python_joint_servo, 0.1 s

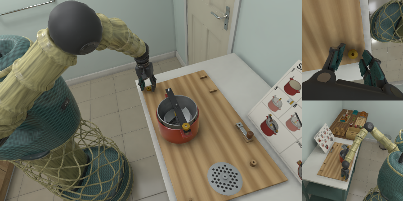R joints 125 -7 57 107 -58 -49 8, 524 254 42, 0 1 -100, -99 11 0, 52. Torso joints 609. Camera 757 -513 747, -21 67 -72, 98 13 -16
arm.servo_j([2.181, -0.130, 0.987, 1.862, -1.015, -0.850, 0.132])
arm.gripper.move(0.052)
torso.move(0.609)

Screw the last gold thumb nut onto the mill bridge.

arm.servo_j([2.175, -0.141, 0.973, 1.863, -1.024, -0.831, 0.139])
